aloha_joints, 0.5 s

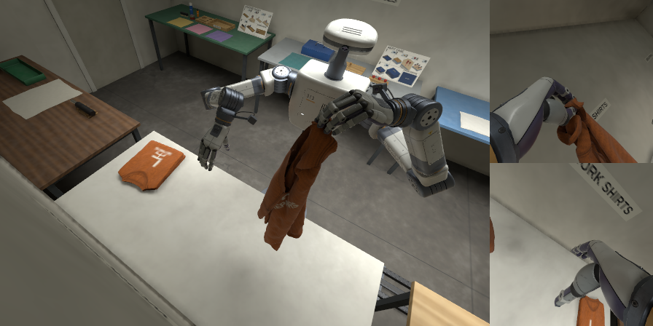R joints 72 43 -46 107 -125 99 -134, 586 -212 537, 0 2 -100, 100 0 0, 96, tips 15 -12 123, 21 106 124, 4 106 125, -13 107 122, -28 104 102. L joints 91 41 -41 101 77 -49 17, 578 91 862, 57 -59 -57, -40 41 -82, 0, tips 14 -44 122, 22 -57 126, 5 -58 127, -12 -49 121, -27 -51 109. Torso joints 924. Base. Camera 1016 132 1183, -56 -30 -77, -54 84 7
[1.588, 0.724, -0.709, 1.756, 1.350, -0.862, 0.295, 0.00, 0.014, -0.044, 0.122, 0.022, -0.057, 0.126, 0.005, -0.058, 0.127, -0.012, -0.049, 0.121, -0.027, -0.051, 0.109, 1.252, 0.749, -0.801, 1.864, -2.181, 1.729, -2.337, 1.00, 0.015, -0.012, 0.123, 0.021, 0.106, 0.124, 0.004, 0.106, 0.125, -0.013, 0.107, 0.122, -0.028, 0.104, 0.102, 0.924, 0.000, 0.000, 0.000]

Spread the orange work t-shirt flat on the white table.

[1.556, 0.704, -0.655, 1.691, 1.559, -0.865, 0.090, 0.00, 0.020, -0.075, 0.104, 0.019, -0.034, 0.115, 0.005, -0.044, 0.120, -0.012, -0.049, 0.121, -0.027, -0.051, 0.109, 1.135, 0.817, -0.684, 1.903, -2.068, 1.591, -2.271, 1.00, 0.015, -0.012, 0.123, 0.021, 0.106, 0.124, 0.004, 0.106, 0.125, -0.013, 0.107, 0.122, -0.028, 0.104, 0.102, 0.924, 0.000, 0.000, 0.000]
